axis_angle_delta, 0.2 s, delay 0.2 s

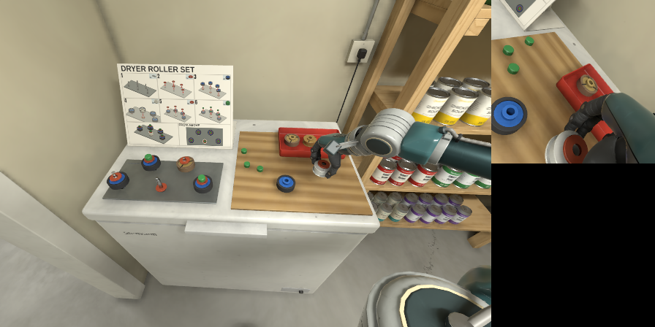R 395 -423 113, 1 0 -100, 99 -14 1, 43, tips 15 16 124, 24 74 125, 7 74 125, -10 40 59, -21 40 53. Base. Head -26 46. Camera 122 -42 554, 62 -31 -72, -45 -90 0

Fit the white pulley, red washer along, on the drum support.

position: 4.0 8.3 2.0; rotation: 0.16 0.85 0.51 0.2; gripper: 2.8; thumb: 0.1 1.8 -0.3; index: -0.1 -0.9 -0.2; middle: 0.0 -1.0 -0.2; ring: 0.0 0.1 -0.2; little: 0.0 0.1 -0.2
base: 0.0 0.0 0.0
